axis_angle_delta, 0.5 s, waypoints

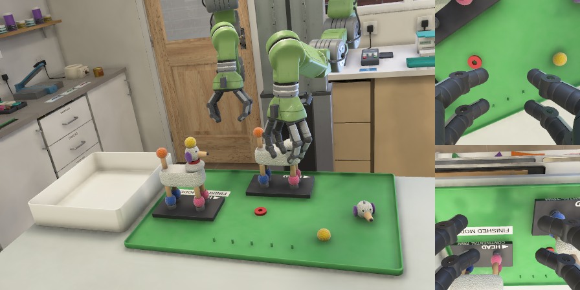R 334 -141 196, 20 0 -98, 1 100 0, 68, tips 19 -47 147, 18 36 138, -18 37 138, -18 -38 140. L 576 77 193, 8 -5 -100, 54 84 0, 38, tips 19 27 147, 18 -27 146, -18 -27 147, -18 27 147. Base. Camera 1502 264 647, -85 -34 -40, -31 94 -15

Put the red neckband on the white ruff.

right position: 0.0 0.0 0.0; gripper: 3.5; thumb: 0.0 2.0 -1.6; index: 0.0 -1.3 -0.8; middle: 0.0 -1.3 -0.8; ring: 0.0 1.5 -1.0
left position: 1.1 11.4 -3.8; rotation: -0.04 -0.07 -1.00 20.0; gripper: 3.8; index: 0.0 0.0 0.0; middle: 0.0 0.0 -0.1; ring: 0.0 0.0 0.0
